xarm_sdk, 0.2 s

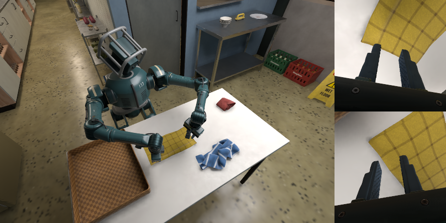R 504 -52 884, -23 0 -97, -91 36 22, 29. L 490 199 884, -20 0 -98, -94 -27 19, 29. Base. Camera 932 -181 1700, -61 32 -72, 49 87 -4
right.set_servo_cartesian([503.6, -52.3, 883.6, 167.3, -4.8, -110.8])
right.set_gripper_position(226)
left.set_servo_cartesian([490.0, 199.4, 883.7, 168.9, 3.2, -74.4])
left.set_gripper_position(226)
base.move(0.0, 0.0, 0.0)

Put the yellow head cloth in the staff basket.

right.set_servo_cartesian([503.0, -43.2, 886.6, 169.9, -6.1, -120.1])
left.set_servo_cartesian([476.4, 191.6, 887.8, 172.0, 3.6, -65.7])
left.set_gripper_position(236)
base.move(0.0, 0.2, 0.0)
